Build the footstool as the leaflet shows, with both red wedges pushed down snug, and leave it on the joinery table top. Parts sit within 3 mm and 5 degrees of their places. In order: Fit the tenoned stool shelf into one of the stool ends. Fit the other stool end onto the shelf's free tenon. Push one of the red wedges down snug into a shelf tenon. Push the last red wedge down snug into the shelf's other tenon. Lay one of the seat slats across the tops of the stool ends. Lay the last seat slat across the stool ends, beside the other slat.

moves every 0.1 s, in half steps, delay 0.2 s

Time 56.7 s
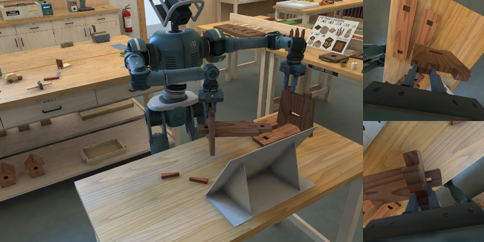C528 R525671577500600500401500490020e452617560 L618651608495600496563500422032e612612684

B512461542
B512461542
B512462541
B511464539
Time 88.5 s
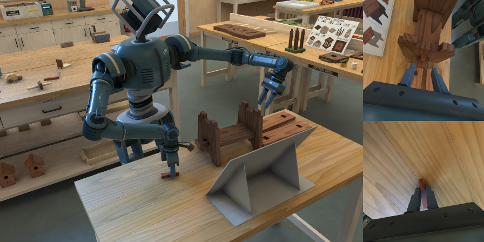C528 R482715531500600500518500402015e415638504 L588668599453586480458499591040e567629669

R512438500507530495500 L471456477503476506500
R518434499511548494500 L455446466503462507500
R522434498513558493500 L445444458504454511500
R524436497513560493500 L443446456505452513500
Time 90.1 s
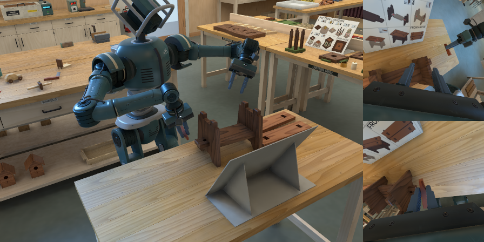C528 R498663529523594524409530470015e412623501 L549635570464572441408461508045e568622673

R524446497528554507500 L443466458498460531500
R524446497528554507500 L441466458498460533500
R524448497530554508500 L441470458498462533500
R524450497530554508500 L443472458496464533500
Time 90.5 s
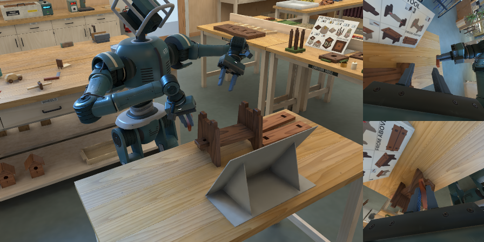C528 R502651529530590530405527514015e414619501 L537627561468565431420443483045e569619668

R522452498531552510500 L443478458497464535500
R522456498531548510500 L446484461496466533500
R518472499524538510500 L458496469497474527500
R512488498518526507500 L472508479498482521500e497502476
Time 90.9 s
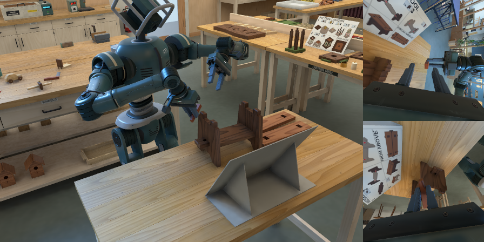C528 R508640528538585537419511558015e416616501 L523622551474556421446424464045e569618656

R506496499509514504500 L486510490
L493502497499498504500
hold
hold
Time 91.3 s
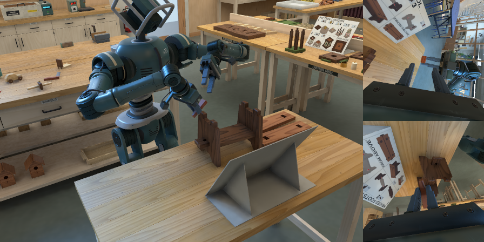C528 R510637528540582540429500571015e417615501 L518622548477552418459418459045e569618653

hold
L493514483
L483526465
L475536454500498500500
L475536452
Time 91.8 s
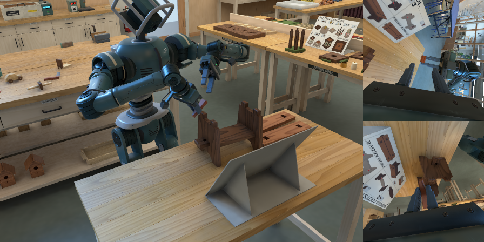C528 R510637528540582540429500571015e417615501 L517623547476552418460418460045e569619652

L479534455
L486526460
L491516475
hold
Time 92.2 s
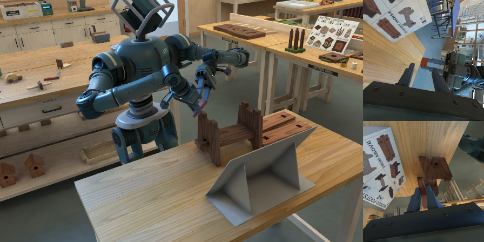C528 R510637528540582540429500571015e417615501 L512631536477552418460418459045e566624640

hold
L502500502500500498460
L502500500500500500460
L500500500500500500460
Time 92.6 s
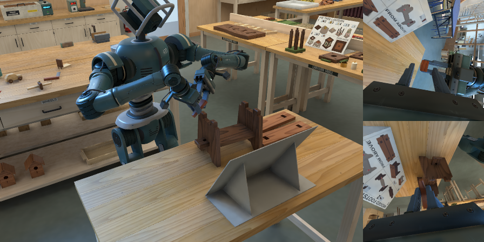C528 R510637528540582540429500571015e417615501 L511632534477552418460418459045e566624639

hold
hold
hold
hold
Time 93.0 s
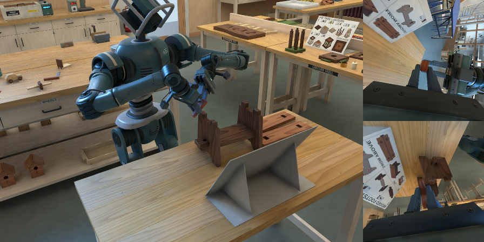C528 R510637528540582540429500571015e417615501 L511632534477552418460418459016e566624639

hold
R500500500500500500523
hold
hold
hold
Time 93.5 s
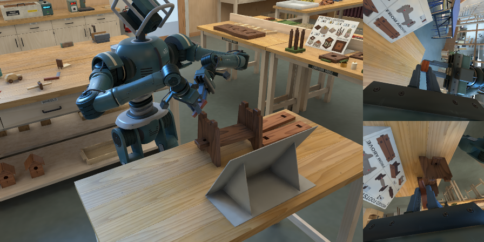C528 R510637528540582540429500571020e417615501 L511632534477552418460418459015e566624639

hold
hold
R495490495
R487472486
R477452478
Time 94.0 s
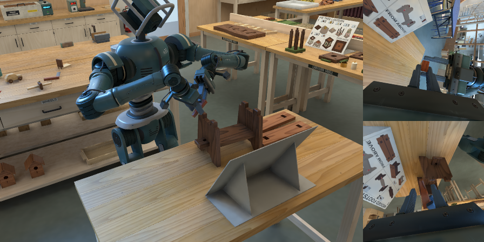C528 R510637528540582540429500571038e417615501 L511632534477552418460418459015e566624639

R472442473
R475450474 L501500504506496501500
R485470485 L500502510516488501500
R495490495 L497508519528480499500e495460472
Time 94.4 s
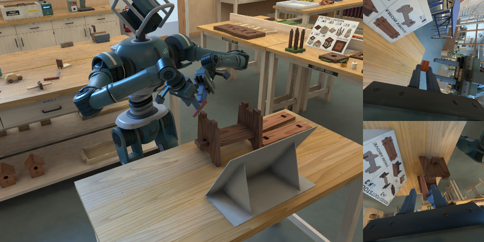C528 R506629524540582540429500571038e414612501 L511632534477552418460418459015e566624639

L495522527538472499500e491454463
Re500502500 L494532532544466498500e485454456
L494538534544464498500
L497540535544462496500
